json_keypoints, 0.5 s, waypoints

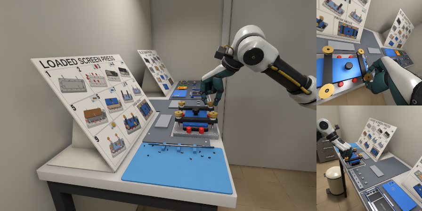R 562 -401 61, 1 1 -100, 61 -79 0, 7, tips 10 32 123, 18 64 125, 7 44 65, -10 41 57, -21 40 52. Base. Camera 719 171 240, 5 -95 -31, -100 -4 -6
{"arm": {"points": [560.8, -401.7, 181.1, 553.8, -389.8, 61.1, 570.4, -411.4, 61.1], "thumb": [10.0, 31.8, 123.1], "index": [18.5, 64.2, 125.2], "middle": [6.8, 43.9, 64.7], "ring": [-9.5, 40.6, 57.4], "little": [-21.3, 40.2, 52.2]}, "base": [0.0, 0.0, 0.000]}

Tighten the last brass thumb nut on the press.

{"arm": {"points": [560.1, -400.6, 181.1, 554.4, -392.5, 61.1, 565.8, -408.8, 61.1], "thumb": [22.0, 51.6, 116.1], "index": [18.8, 42.4, 116.9], "middle": [6.8, 44.3, 63.6], "ring": [-10.4, 42.5, 56.0], "little": [-21.4, 41.4, 51.1]}, "base": [0.0, 0.2, 0.001]}
